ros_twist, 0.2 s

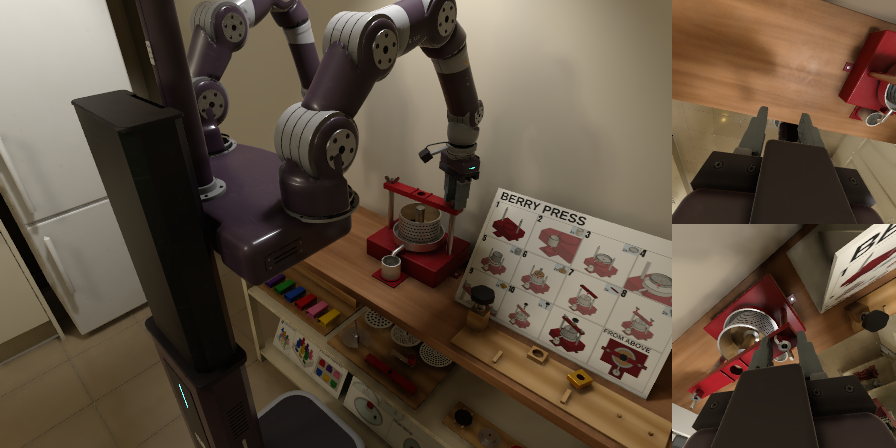R 503 -194 1026, 0 -1 -100, -41 -91 0, 36. L 418 209 1033, 1 0 -100, 6 -100 0, 45. Base. Camera -337 -653 1539, 58 62 -53, 71 -70 -4

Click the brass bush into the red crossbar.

right_twist: {linear: {x: -0.001, y: 0.000, z: 0.040}, angular: {x: 0.00, y: 0.00, z: 0.00}}
right_gripper: {position: 0.036}
left_twist: {linear: {x: 0.000, y: 0.000, z: 0.000}, angular: {x: 0.00, y: 0.00, z: 0.00}}
left_gripper: {position: 0.045}
cmd_vel: {linear: {x: 0.000, y: 0.000}, angular: {z: 0.00}}
